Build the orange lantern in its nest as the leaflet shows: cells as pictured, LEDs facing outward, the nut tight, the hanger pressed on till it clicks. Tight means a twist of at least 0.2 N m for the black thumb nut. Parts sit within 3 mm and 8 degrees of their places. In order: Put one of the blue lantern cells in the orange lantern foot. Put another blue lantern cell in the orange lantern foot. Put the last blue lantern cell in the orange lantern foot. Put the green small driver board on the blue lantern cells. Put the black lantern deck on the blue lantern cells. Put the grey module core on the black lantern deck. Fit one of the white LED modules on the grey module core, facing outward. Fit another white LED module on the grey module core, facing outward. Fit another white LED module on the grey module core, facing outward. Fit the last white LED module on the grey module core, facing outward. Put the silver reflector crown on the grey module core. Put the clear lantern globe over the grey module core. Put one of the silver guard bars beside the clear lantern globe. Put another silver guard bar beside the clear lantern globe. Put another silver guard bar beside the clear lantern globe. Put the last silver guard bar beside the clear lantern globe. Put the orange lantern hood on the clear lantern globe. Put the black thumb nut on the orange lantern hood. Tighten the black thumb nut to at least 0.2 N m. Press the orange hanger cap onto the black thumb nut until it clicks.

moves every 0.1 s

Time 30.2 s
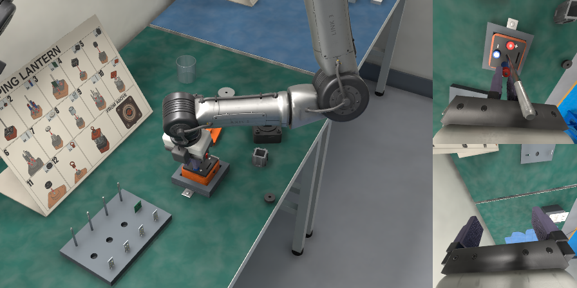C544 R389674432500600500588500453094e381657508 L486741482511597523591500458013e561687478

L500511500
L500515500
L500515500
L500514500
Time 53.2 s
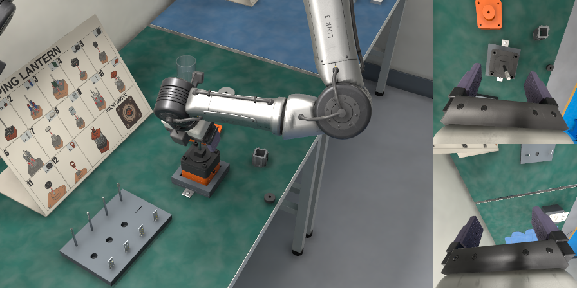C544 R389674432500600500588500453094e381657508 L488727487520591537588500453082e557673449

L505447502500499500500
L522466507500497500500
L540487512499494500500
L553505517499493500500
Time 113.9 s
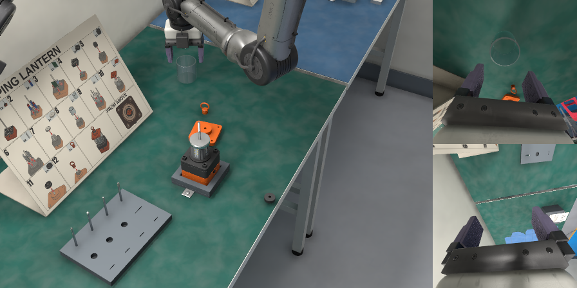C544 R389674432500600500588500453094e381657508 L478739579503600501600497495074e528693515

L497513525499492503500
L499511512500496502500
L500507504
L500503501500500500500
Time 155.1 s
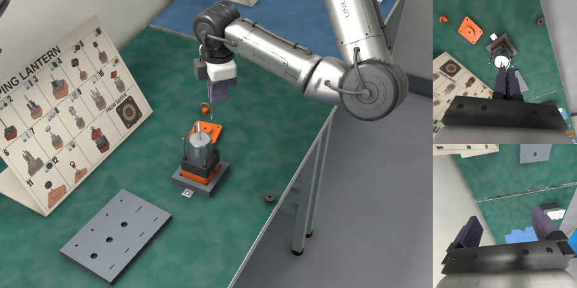C544 R389667432500600500588500453094e381650508 L501703492500600500529500404004e568659446

L508543506e511504510
L501546501e505505509
L500542500e502506508
L500532500e500505506
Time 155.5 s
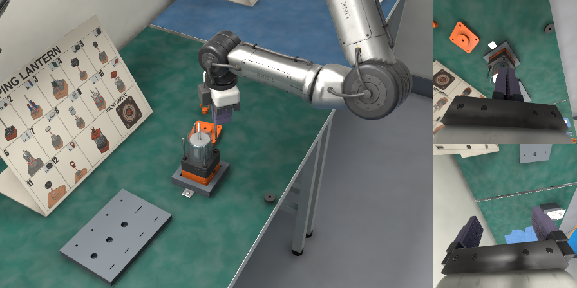C544 R389667432500600500588500453094e381650508 L502719493501600500530500405004e570661450

L500522500
L500511500
hold
hold
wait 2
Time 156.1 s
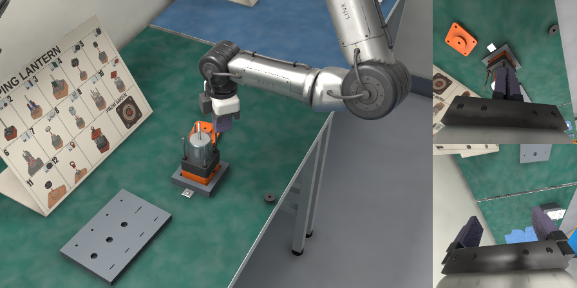C544 R389667432500600500588500453094e381650508 L502725493500600500530500405004e570662451

L500502500
L499504500
L499506500
L500507500
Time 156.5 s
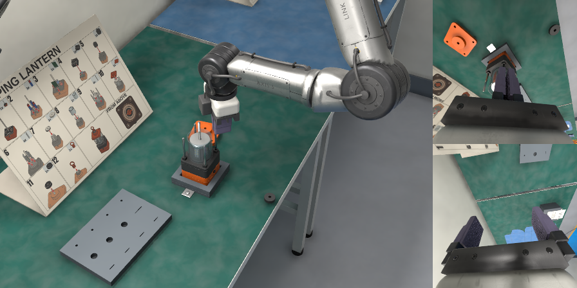C544 R389667432500600500588500453094e381650508 L502727493501600500530500405004e570663452

hold
hold
L500500500
hold
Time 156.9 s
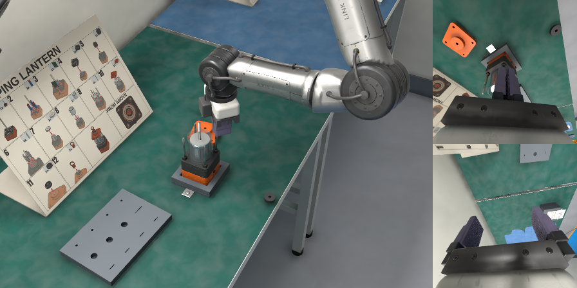C544 R389667432500600500588500453094e381650508 L502728493500600500530500405004e570663452

L500501500
L500505500
L500509500
L500508500
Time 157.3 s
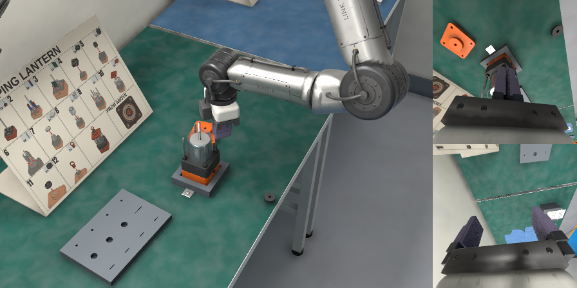C544 R389667432500600500588500453094e381650508 L502730493500600500530500405004e570663452

hold
hold
L500501500500500500511
hold
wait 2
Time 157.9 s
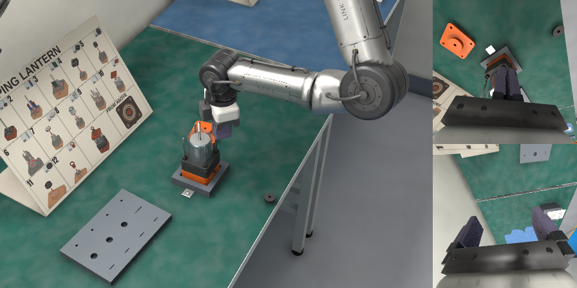C544 R389667432500600500588500453094e381650508 L502731493500600500530500405004e570664452

hold
hold
hold
hold
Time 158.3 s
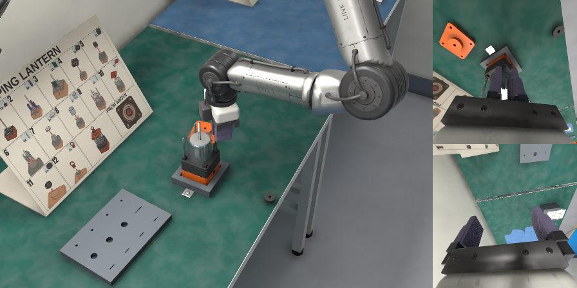C544 R389667432500600500588500453094e381650508 L502731493500600500530500405015e570664452

L500492500
L500483500
L499474501500498500500
L498472505499496500500
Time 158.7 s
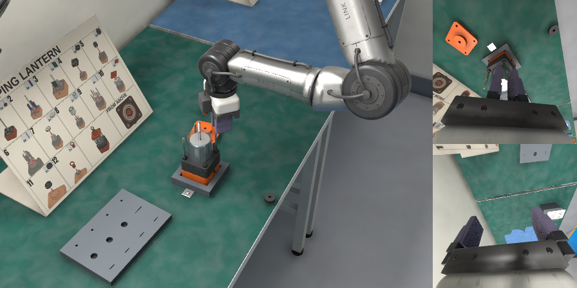C544 R389667432500600500588500453094e381650508 L502723493500600500532500405015e570663452

L496482514499489500500e496507507
L493497523500481500540e494516518
L490508531500474500540e493523530
L490513535500471500540e494525538
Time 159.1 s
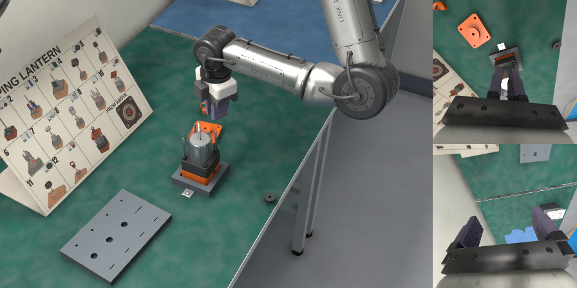C544 R389667432500600500588500453094e381650508 L498722503500600500557500418015e568668459

L490514537500470500540e495524542
L489515536500469500540e495522544
L489516536500469501540e495519545
L490520534500471501540
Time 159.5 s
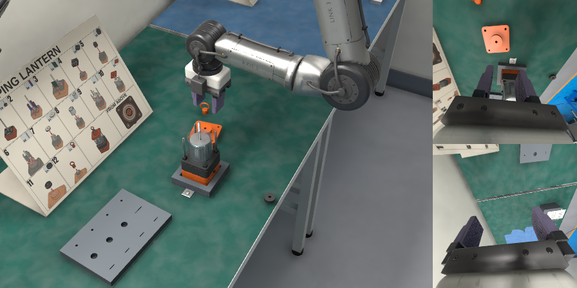C544 R389667432500600500588500453094e381650508 L494728516500600500584500446043e565678477

L492528527500477500540
L494537518500484500537
L497541509500492500500e494505515
L500540503500497500500e494503506
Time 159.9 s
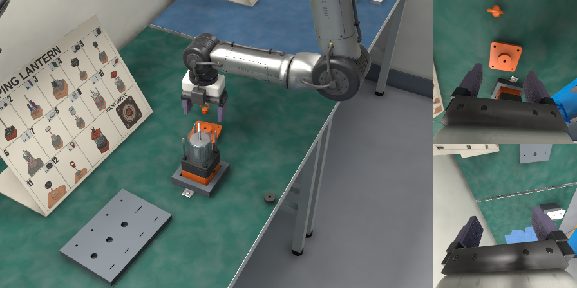C544 R389667432500600500588500453094e381650508 L491742525501600500595500469079e563681489

L500531499e495502502
L500520499e496501502
L500510500e498500500
hold
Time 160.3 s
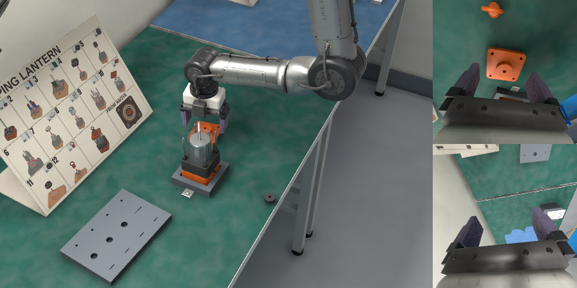C544 R389667432500600500588500453094e381650508 L492752525500600500595500469089e561682490

hold
hold
hold
L500509500
L500517500500500501500
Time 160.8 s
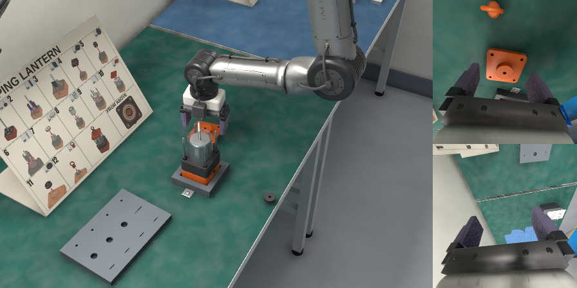C544 R389667432500600500588500453094e381650508 L491753525500600500595500469089e561682490

L500520500
L500518500
L500511500
hold
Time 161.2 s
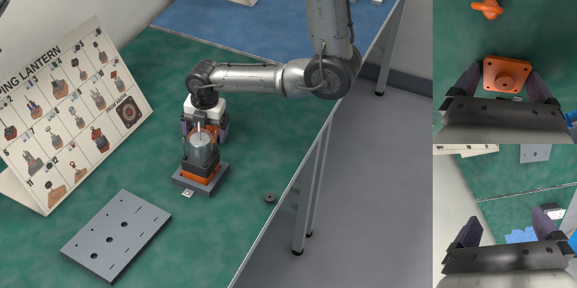C544 R389667432500600500588500453094e381650508 L491760525499600500595501469089e560683491

L500500500
L500500500500500500479
hold
hold
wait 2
